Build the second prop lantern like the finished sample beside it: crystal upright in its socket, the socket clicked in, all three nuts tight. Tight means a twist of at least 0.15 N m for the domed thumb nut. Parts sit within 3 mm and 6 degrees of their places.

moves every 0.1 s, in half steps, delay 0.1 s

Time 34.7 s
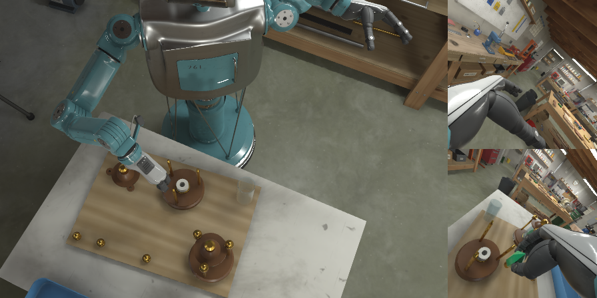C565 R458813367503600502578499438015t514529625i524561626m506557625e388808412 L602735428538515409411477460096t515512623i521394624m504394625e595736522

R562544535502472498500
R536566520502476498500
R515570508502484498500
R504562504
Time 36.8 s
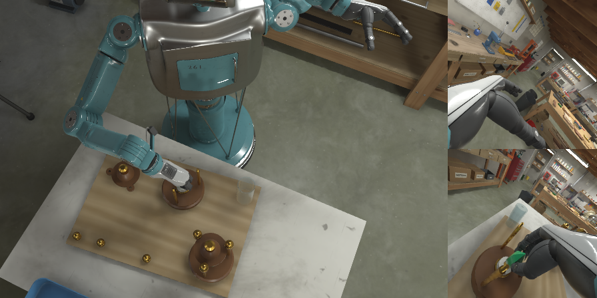C565 R469832372504600508589500455015t515529625i525561626m506557625e394819414 L602735428538515409411477460096t515512623i521394624m504394625e595736522

R501506506492508503500e489498507
R500510502498518500500t504517495i497488496m500495498
R500510500500518500500
hold
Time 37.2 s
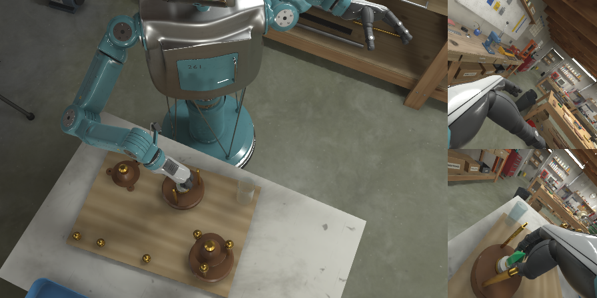C565 R469834373503600503586499448015t515529625i525561626m506557625e392819416 L602735428538515409411477460096t515512623i521394624m504394625e595736522

R500500500
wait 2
Rt501508498i499494498m500498499
Rt500499500i500501500m500501500
hold
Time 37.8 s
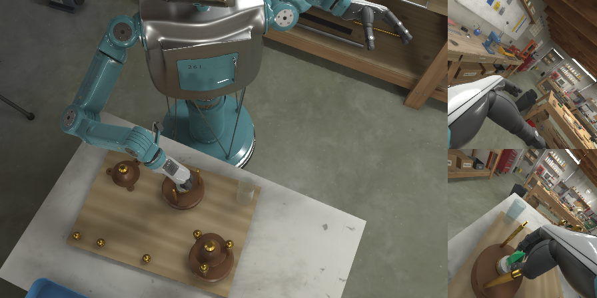C565 R469834373503600503584499447016t515528625i525561626m506557625e392819416 L602735428538515409411477460096t515512623i521394624m504394625e595736522

Rt500499500i500502500m500502500
Rt500498500i500502500m500502500
Rt500497500i500503500m500503500
Rt500493500i499508500m500511500
